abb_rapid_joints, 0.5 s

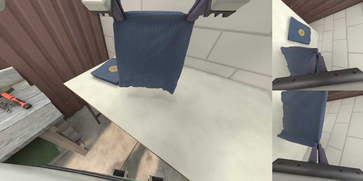R joints 145 33 -106 108 -98 74 -13, 542 -114 446, 85 0 -53, 53 0 85, 6. L joints 110 31 -64 110 61 -104 -23, 541 123 444, 85 1 -53, 53 0 85, 7. Torso joints 313. Base. Head 8 46. Camera 150 11 484, 69 10 -72, 14 -99 0
T_ROB_R: MoveAbsJ [145.1,32.6,-105.6,108.4,-97.6,74.4,-13.1], vmax, fine, tool0;
T_ROB_R: g_MoveTo 5.7;
T_ROB_L: MoveAbsJ [110.1,31.2,-64.0,109.5,60.7,-103.7,-22.7], vmax, fine, tool0;
T_ROB_L: g_MoveTo 7.4;
Set_torso [313.4];
Set_base [0.0,0.0,0.0];
Set_head [8.1,45.8];

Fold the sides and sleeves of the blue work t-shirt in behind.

T_ROB_R: MoveAbsJ [145.2,32.8,-105.6,108.7,-97.8,74.4,-12.9], vmax, fine, tool0;
T_ROB_R: g_MoveTo 4.2;
T_ROB_L: MoveAbsJ [110.2,31.1,-64.0,109.5,60.7,-103.9,-22.5], vmax, fine, tool0;
T_ROB_L: g_MoveTo 6.3;
Set_base [0.0,0.0,18.4];
